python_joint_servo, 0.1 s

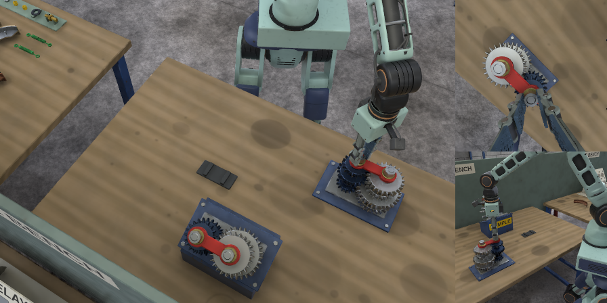R joints -22 29 -6 95 3 56 -18, 520 157 186, 0 0 -100, 55 -83 0, 23. Torso joints 380. Base. Camera 1111 -132 1131, -52 -3 -85, -6 100 0
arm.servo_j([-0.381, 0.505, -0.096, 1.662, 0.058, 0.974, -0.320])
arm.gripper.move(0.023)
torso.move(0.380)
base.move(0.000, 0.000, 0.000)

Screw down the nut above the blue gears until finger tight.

arm.servo_j([-0.450, 0.513, -0.194, 1.657, 0.121, 0.985, 0.101])
arm.gripper.move(0.014)
